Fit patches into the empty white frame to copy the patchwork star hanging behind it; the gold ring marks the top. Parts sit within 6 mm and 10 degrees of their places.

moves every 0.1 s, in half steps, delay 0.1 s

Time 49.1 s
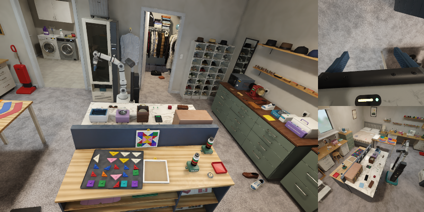C532 R280700782486599497521500402110e372679802

B557501501
B556501500
B555501500
B554501500
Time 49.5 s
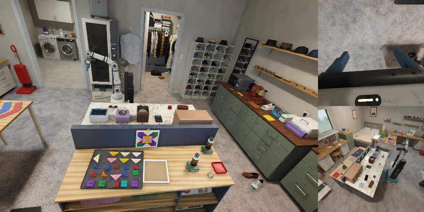C532 R258700775486599497523500403110e350679797

B553501500
B552501500
B551501499
B549501499
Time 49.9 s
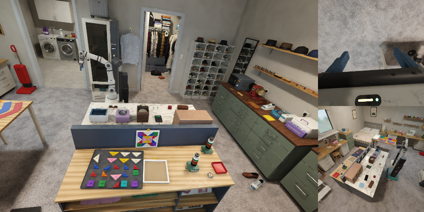C532 R237700768486599496524500403110e329679791

B548501499
B546501499
B544501498
B543501498
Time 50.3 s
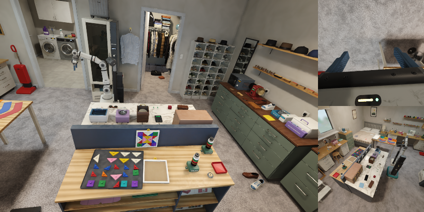C532 R218700763486599496525500403110e310679786

B541501498
B539501498
B538501498
B536501497
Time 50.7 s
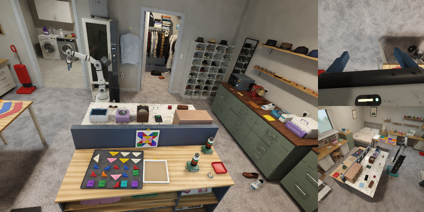C532 R202700757486599496526500403110e294679782

B534501497
B532501497
B530501497
B528501497
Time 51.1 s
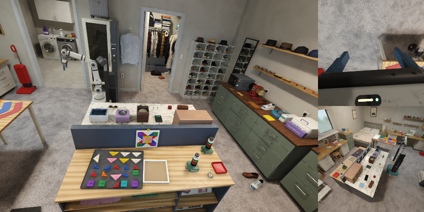C532 R189700753486599496527500404110e280679778

B526501497
B524501497
B522501498
B521501498
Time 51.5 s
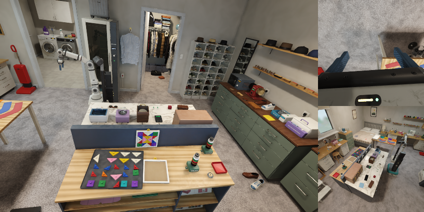C532 R179700750486599496527500404110e270679775

B518501499
B516501499
B514501500
B512501500
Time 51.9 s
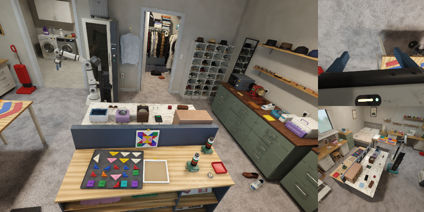C532 R172700748486599496527500404110e262679773

B509501500
B507501500
B505501500
hold
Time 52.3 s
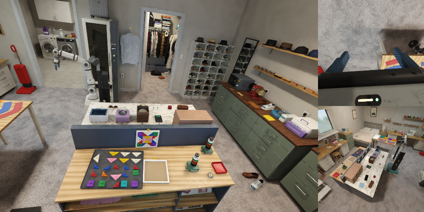C532 R168700747486599496527500404110e258679772

B502501502
B505501505
B509501512
B514501520
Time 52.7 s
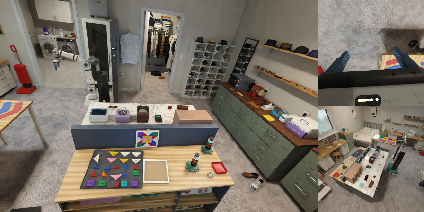C532 R167700746486599496527500404110e257679772

B520502528
R499500498 B526502534
B531502538
B535502542
